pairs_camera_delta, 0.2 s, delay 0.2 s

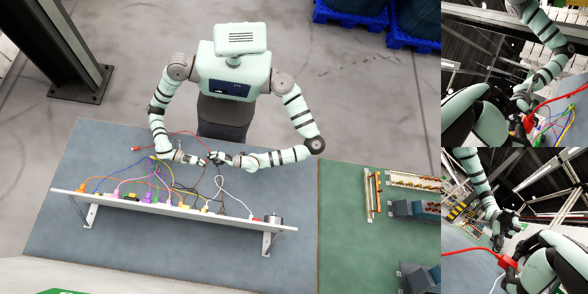R -78 88 1177, 65 42 63, 67 8 -74, 2, tips 14 27 91, 16 47 92, 5 38 53. L -51 68 1169, -81 34 47, 58 58 58, 19, tips 13 -17 90, 14 -61 91, 5 -36 62. Base. Camera 1290, 6 -35 -93

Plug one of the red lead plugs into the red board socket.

R: position x=+6 y=+4 z=+2 rotation rx=-0.1 ry=+0.2 rz=+0.3 grip=-2 thumb thumb_x=+2 thumb_y=+21 thumb_z=-13 index index_x=+5 index_y=-21 index_z=-19 middle middle_x=+0 middle_y=+0 middle_z=+0 | L: position x=+0 y=+0 z=+0 rotation rx=+0.0 ry=+0.1 rz=+0.0 grip=+1 thumb thumb_x=+0 thumb_y=+0 thumb_z=+0 index index_x=+0 index_y=+0 index_z=+0 middle middle_x=+0 middle_y=+0 middle_z=+0 | base forward=+0 left=+0 turn_left=+0.0
